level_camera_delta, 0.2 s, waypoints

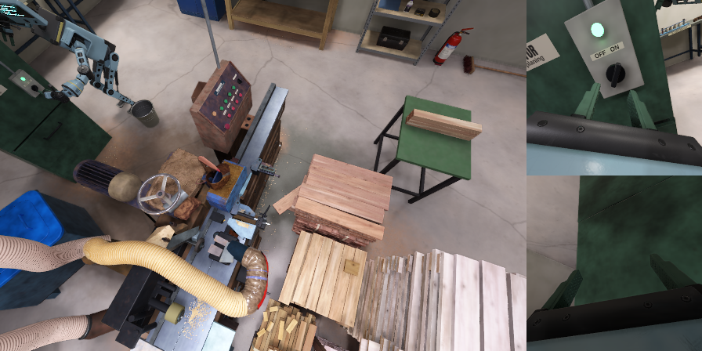R -2336 1265 1919, -34 79 -51, 84 1 -54, 110. L -1940 1393 1448, -93 -1 36, 29 57 77, 45. Base. Camera 1614, -2 91 41, 100 2 0

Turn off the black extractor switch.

R500500500 L493500503500500500500
